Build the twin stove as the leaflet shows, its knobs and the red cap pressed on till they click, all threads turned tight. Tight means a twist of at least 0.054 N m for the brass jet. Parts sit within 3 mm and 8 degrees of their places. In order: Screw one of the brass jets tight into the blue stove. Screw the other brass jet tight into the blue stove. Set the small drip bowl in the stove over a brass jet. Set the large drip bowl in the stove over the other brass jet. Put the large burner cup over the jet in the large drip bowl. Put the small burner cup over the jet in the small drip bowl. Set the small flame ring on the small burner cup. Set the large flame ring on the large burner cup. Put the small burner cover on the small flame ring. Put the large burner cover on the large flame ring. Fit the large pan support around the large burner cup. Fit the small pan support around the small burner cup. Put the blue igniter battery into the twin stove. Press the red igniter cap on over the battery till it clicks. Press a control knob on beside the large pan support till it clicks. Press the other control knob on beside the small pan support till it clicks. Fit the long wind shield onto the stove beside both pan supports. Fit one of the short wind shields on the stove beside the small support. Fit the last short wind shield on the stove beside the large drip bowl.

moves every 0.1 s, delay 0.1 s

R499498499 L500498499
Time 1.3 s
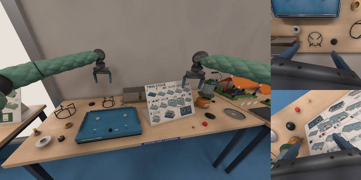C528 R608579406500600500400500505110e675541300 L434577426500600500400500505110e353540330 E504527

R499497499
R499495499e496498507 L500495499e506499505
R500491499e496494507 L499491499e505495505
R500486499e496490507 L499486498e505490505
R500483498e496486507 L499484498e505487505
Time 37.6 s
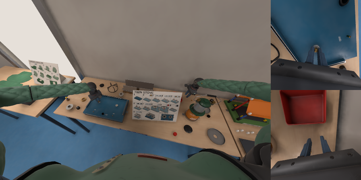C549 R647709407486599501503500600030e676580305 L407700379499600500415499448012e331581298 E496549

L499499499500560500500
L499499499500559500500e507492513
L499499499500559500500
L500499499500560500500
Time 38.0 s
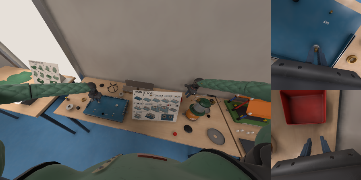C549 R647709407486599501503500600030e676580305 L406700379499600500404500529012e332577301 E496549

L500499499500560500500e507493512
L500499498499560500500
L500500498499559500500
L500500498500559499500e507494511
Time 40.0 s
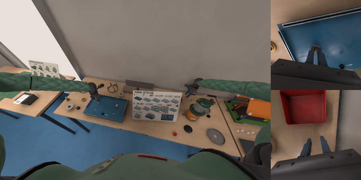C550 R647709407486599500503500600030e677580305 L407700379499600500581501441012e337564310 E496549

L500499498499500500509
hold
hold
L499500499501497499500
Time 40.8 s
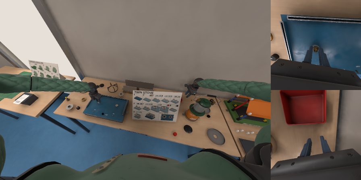C549 R647709407486599501503500600030e676580305 L406700379500600499598500479021e336566308 E496549

L500499499500443500500e503510502
L499499499500440500500
L499499499501440500500e502510501
L499499499500440501500
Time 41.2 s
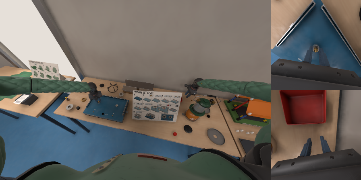C549 R647709407486599501503500600030e676580305 L407700379500600499587501549021e335568307 E496549

L499499499500441500500
L499499499500441500500e502511500
L499499498500442500500
L500499499500440500500e503509502
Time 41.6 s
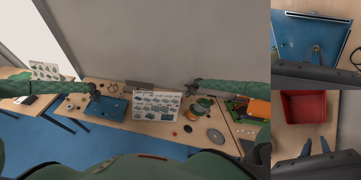C549 R647709407486599501503500600030e676580305 L406700379500600499522501598021e334572304 E496549

L499499499500441501500
L499499499500441501500
L499499498500441500500e502510500
L499499499501441500500
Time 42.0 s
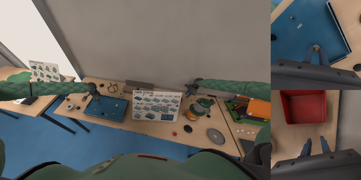C549 R647709407486599501503500600030e676580305 L406700379499600499433500575021e332576302 E496549

L499499499500440500500
L499500498500440500500e503511501
L500499499500440500500
L500498499500441500500
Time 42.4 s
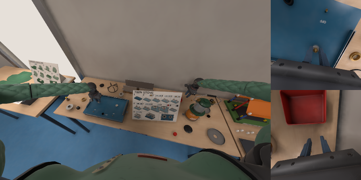C549 R647709407486599501503500600030e677580305 L406700379500600499400500509021e332578300 E496549

L499499499500441500500e503511500
L499499499501442500500
L500499499501441501500e503510501
L499500498500441500500
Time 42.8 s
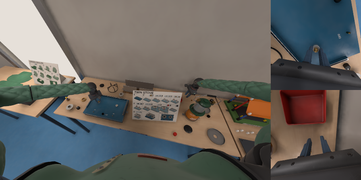C549 R647709407486599501503500600030e676580305 L407700379500600500434499425021e331583298 E496549

L499499499500447500500e503509501
L498498499500458500500
L499499499500474500500
hold
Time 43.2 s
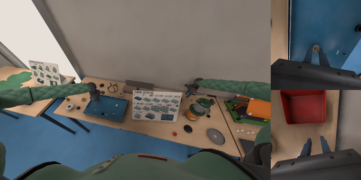C549 R647709407486599501503500600030e676580305 L407700379500600499488499401021e331585296 E496549

hold
hold
L500499499500500500488
hold
hold
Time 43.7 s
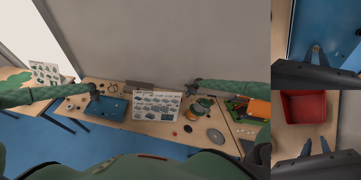C549 R647709407486599501503500600030e676580305 L407700379500600499490499401018e331585296 E496549

hold
hold
hold
L499499499500509500496
L499499499500525500500
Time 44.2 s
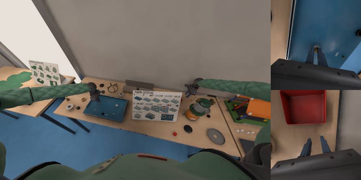C549 R647709407486599501503500600030e676580305 L407700379500600499485499401012e331585296 E496549

L499499499500540500500e505495510
L499499499500551500500
L499499499500557500500e505494510
L499499499500560499500e505493510
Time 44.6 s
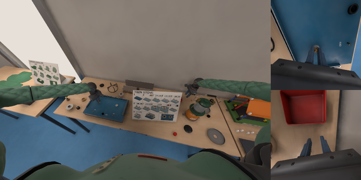C549 R647709407486599501503500600030e676580305 L407700379499600499427499431012e331582298 E496549

L499499499500560499500
L499499499500559500500e506494511
L499499499500559500500
L499499499500558500500e506493511
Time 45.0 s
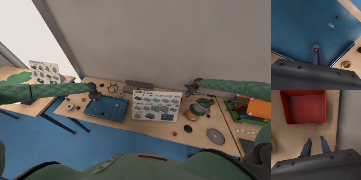C549 R647709407486599501503500600030e676580305 L407700379500600499400500498012e332579300 E496549

L500499499500560500500
L500499499500559500500e507493512
L500499499500560499500
L500499499500559499500e507494511
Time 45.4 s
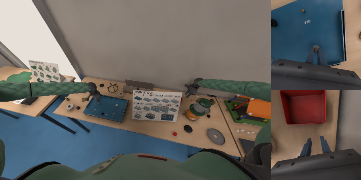C549 R647709407486599501503500600030e677580305 L407700379499600499440500580012e333575303 E496549

L500499499500560499500
L500499499500559500500e507494511
L500499499500559500500
L500499498500559499500e507493511
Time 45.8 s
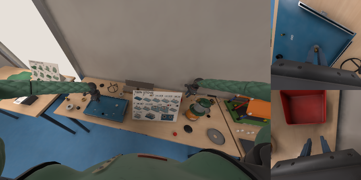C549 R647709407486599501503500600030e677580305 L407700379499600499511501599012e334572304 E496549

L500499498500559499500
L500499498500559500500
L500499498500559500500e508496511
L500499498500558500500
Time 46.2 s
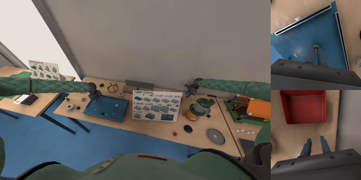C549 R647709407486599500503500600030e677580305 L406700379499600500582501558012e334569306 E496549

L500499498500558499500e508495511
L500499498499559499500
L500499498499555500500e509495512
L500499498500550500500
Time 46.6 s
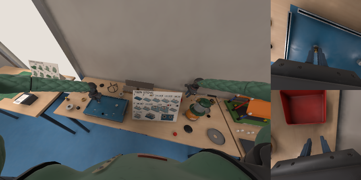C549 R647709407486599501503500600030e677580305 L407700379499600499595500469012e336565309 E496549

L500499498500534500500
L500499498500517500500
hold
hold
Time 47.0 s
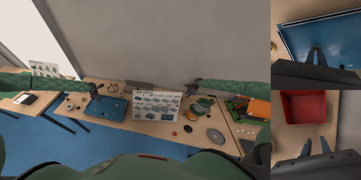C550 R647708407486599501503500600030e677580304 L407700379499600500581500441012e337564310 E496549

L499499498500500499510
L499499498500500499509
L499499498500499500500
hold
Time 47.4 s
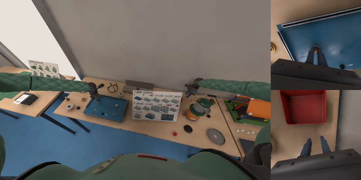C549 R647709407486599501503500600030e677580305 L407700379500600500581500441021e336564310 E496549

L499499499500497500500
L499499499500483500500
L499499499500467500500e504506504
L500499499500453500500
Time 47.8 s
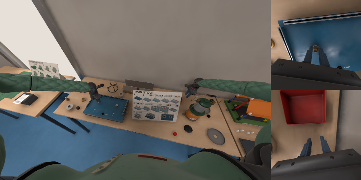C549 R647709407486599501503500600030e676580305 L406700379499600499592500462021e336565309 E496549

L500498499500446500500e502509501
L499499498500443500500
L499498499500442500500e503510502
L499499498500441500500
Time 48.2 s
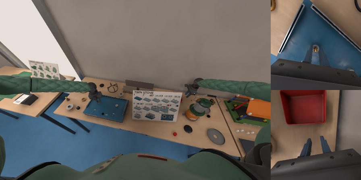C549 R647709407486599501503500600030e676580305 L407700379500600499592501538021e335568307 E496549

L499498500501440500500
L499500499500440501500e502512500
L499499499500440500500
L500499499500441500500e503509502
